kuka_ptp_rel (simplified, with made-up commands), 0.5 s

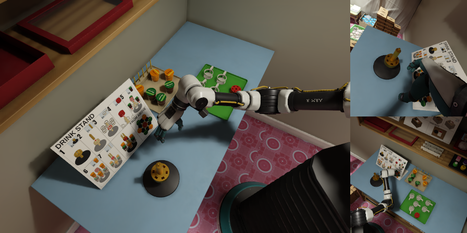R joints 23 38 89 53 -79 -18, 525 -408 1006, -3 6 -100, 94 35 0, 75, tips 15 2 124, 23 92 125, 6 92 125, -10 40 66, -21 39 59. Torso joints 459. Base. Camera 610 -32 1745, -14 -52 -84, -97 26 0

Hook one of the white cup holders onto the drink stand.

PTP_REL {A1 -12.09, A2 14.69, A3 -7.47, A4 25.90, A5 8.24, A6 -20.40}
GRIP(75.0)
